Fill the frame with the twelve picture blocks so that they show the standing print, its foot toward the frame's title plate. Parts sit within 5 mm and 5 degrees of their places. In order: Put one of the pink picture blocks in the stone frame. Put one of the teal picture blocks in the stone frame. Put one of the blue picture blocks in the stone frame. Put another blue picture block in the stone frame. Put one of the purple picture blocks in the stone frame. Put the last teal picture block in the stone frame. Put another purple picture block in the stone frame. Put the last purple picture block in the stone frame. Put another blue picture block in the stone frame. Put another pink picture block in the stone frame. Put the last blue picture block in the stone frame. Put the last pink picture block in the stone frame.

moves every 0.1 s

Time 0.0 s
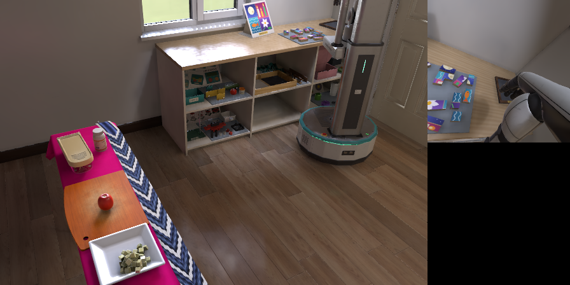C533 R769672999500600500498500600136t521485675i530648677m506649678r482650673l460647646e765575928

hold
hold
Ri501500500m501500500r500485502l500497502
Ri503500500m502500500r501441491l502469509
Rm503500500r502417458l509424494
Ri502501500r503433425l510415454
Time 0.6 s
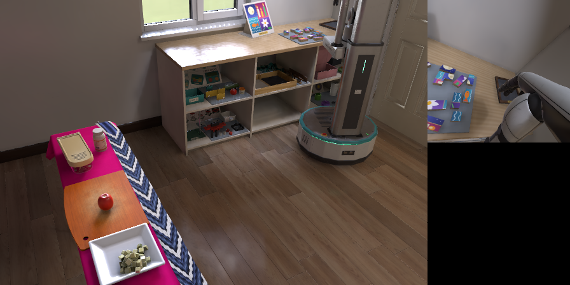C533 R769672999500600500498500600136t521485675i533648677m508649678r484571644l467584648e765575928

Rr502471437l506449436
Rl501488453
R500500500r501500493l500502483
Ri501499500r501500497l501502492
R496502499500502500500t500506502i501494501m500494500l501501495
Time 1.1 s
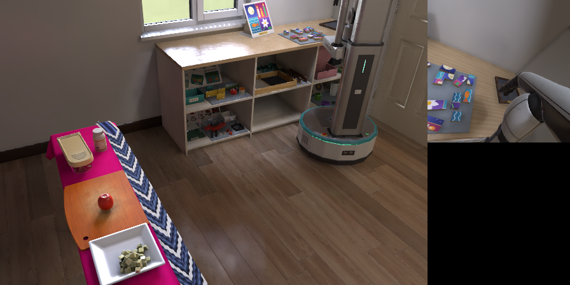C533 R768672999500600500499500600136t521484675i533644678m509649678r486557595l470555586e765575928

R489505498500504500500t500511501i500489500m500488500
R480509497500507500500t500511501m500488500
R475512496500509500500t500511500i500496498m500488500
R472514496500510500500t500511500i500494499m500488500
R470515496500510500500t500512500i500488500m500488500
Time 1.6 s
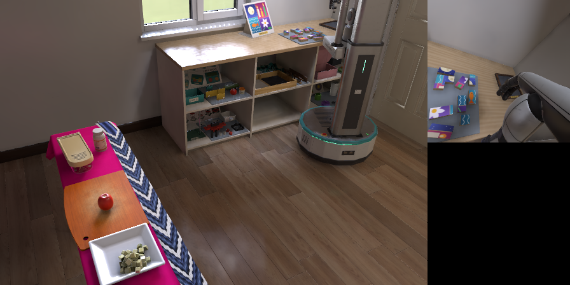C533 R756678999500600500515500599105t522504677i533631678m509628678r486557594l470556585e767575929

R470515496500511500500t500511500i500488500m500488500
R468517496500512501500t500511500i500488500m500488500
R465520496500513501500t500510500i500488500m500488500
R462523495500514500500t500509500i500488500m500488500
R457527495500515500500t500509500i500488500m500488500
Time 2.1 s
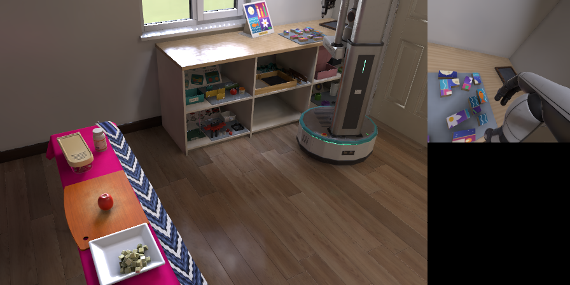C533 R736689999501600500539500592068t522520677i533610678m509609678r486557594l470556585e766575939

R452532494500517501500t500509500i500495500m500495500
R452535494500518501500t500510500i500495500m500496500
R453536494500517501500t500500499i500498500
R454537494499517501500t500503499i500495499m500495499r499501497l500500497
R456537494499516501500t500499500i501500500m501500500r499500500l501500500
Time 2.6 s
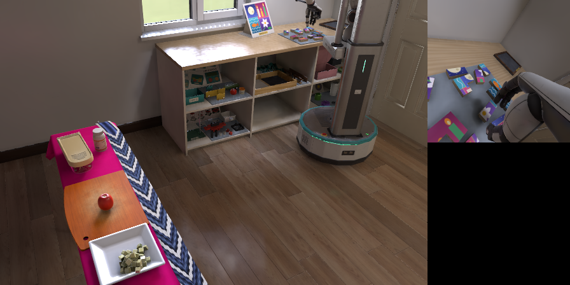C533 R710709999501600500568499573052t522528676i533602678m509601677r486557592l470556583e746580962

R461533495499514501500t500504500i500499500m500499500r500501500l501500500
R466529496500513501500t500501500m500501500r500500501l500500501
R476522497500509501500t500501500m500499500
R483516497499506501500t500505500i500497500m500498500r500500498l500500499
R492507498t500501500i501500500m500499500r500500501l501500500
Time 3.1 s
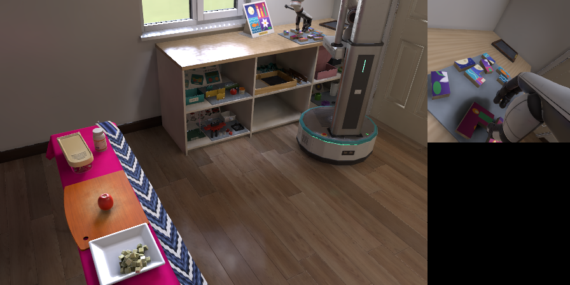C533 R695722999501600500581499559049t522531676i533601678m509601678r486557593l469556584e728591974

Ri500501500m500501500r500500501
R502498499500500501500m500502500l500500501
hold
R501501500
R500507500
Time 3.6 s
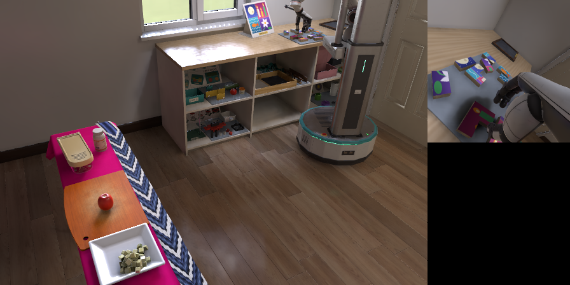C533 R694723999500600500581500559050t522531676i533602678m509602678r486557594l469556585e728591974

R500512500500500501500
R501512500
R502510500
R501512500
R501514499
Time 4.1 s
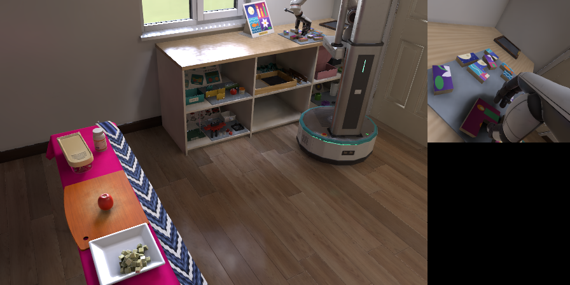C533 R694731999500600500581500559050t522531676i533602678m509602678r486557594l469556585e725594977

R501511499
R501507499
hold
hold
hold
hold
